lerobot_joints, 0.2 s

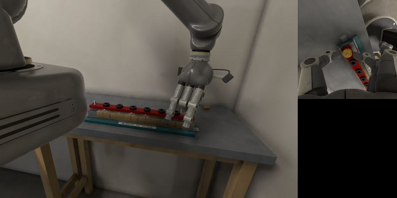R joints -23 50 -62 119 43 60 103, 479 -204 71, 0 0 -100, -98 21 0, 29, tips 0 -27 158, 30 100 174, 0 25 160, -30 105 172. Torso joints 817. Base. Camera 15 -262 268, 85 41 -33, 45 -89 5
{"j1.pos": -23.5, "j2.pos": 49.5, "j3.pos": -61.6, "j4.pos": 118.6, "j5.pos": 43.4, "j6.pos": 59.9, "j7.pos": 102.7, "grip.pos": 19, "thumb_x.pos": 0.0, "thumb_y.pos": -27.3, "thumb_z.pos": 158.2, "index_x.pos": 30.3, "index_y.pos": 100.1, "index_z.pos": 174.4, "middle_x.pos": 0.0, "middle_y.pos": 25.4, "middle_z.pos": 160.4, "ring_x.pos": -30.3, "ring_y.pos": 105.1, "ring_z.pos": 172.2, "t1.pos": 817.0, "forward.pos": 0.0, "left.pos": 0.0, "turn_left.pos": 0.0}

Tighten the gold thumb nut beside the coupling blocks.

{"j1.pos": -20.3, "j2.pos": 45.7, "j3.pos": -56.9, "j4.pos": 118.6, "j5.pos": 39.9, "j6.pos": 55.4, "j7.pos": 85.9, "grip.pos": 21, "thumb_x.pos": 0.0, "thumb_y.pos": -28.3, "thumb_z.pos": 158.2, "index_x.pos": 30.3, "index_y.pos": 115.8, "index_z.pos": 164.6, "middle_x.pos": 0.0, "middle_y.pos": 26.0, "middle_z.pos": 160.4, "ring_x.pos": -30.3, "ring_y.pos": 119.8, "ring_z.pos": 161.5, "t1.pos": 817.0, "forward.pos": 0.0, "left.pos": 0.0, "turn_left.pos": 0.0}
